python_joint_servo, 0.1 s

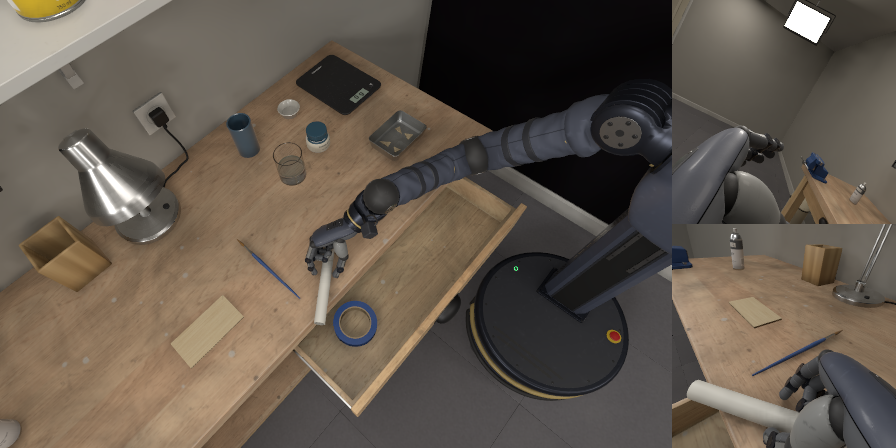R joints 7 41 16 95 30 -61 56, 569 -528 184, 47 28 -84, 59 -80 6, 19, tips 15 23 124, 15 72 125, 6 43 74, -10 40 66, -21 39 60. L joints 32 22 -13 125 33 -57 77, 572 91 473, 42 -88 -24, -89 -35 -29, 96, tips 15 12 123, 21 -106 124, 4 -106 125, -13 -107 122, -28 -104 102. Torso joints 697. Camera 759 -241 1029, -31 -37 -88, -68 73 -7
right.servo_j([0.116, 0.717, 0.284, 1.664, 0.527, -1.067, 0.969])
right.gripper.move(0.019)
right.move_thumb(0.015, 0.023, 0.124)
right.move_index(0.015, 0.072, 0.125)
right.move_middle(0.006, 0.043, 0.074)
right.move_ring(-0.010, 0.040, 0.066)
right.move_little(-0.021, 0.039, 0.060)
left.servo_j([0.567, 0.385, -0.220, 2.187, 0.580, -0.996, 1.339])
left.gripper.move(0.096)
left.move_thumb(0.015, 0.012, 0.123)
left.move_index(0.021, -0.106, 0.124)
left.move_middle(0.004, -0.106, 0.125)
left.move_ring(-0.013, -0.107, 0.122)
left.move_little(-0.028, -0.104, 0.102)
torso.move(0.697)

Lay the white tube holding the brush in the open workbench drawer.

right.servo_j([0.112, 0.711, 0.283, 1.656, 0.522, -1.053, 0.966])
right.gripper.move(0.015)
right.move_thumb(0.015, 0.027, 0.124)
right.move_index(0.015, 0.068, 0.125)
right.move_middle(0.006, 0.044, 0.074)
right.move_ring(-0.010, 0.040, 0.065)
right.move_little(-0.021, 0.039, 0.059)
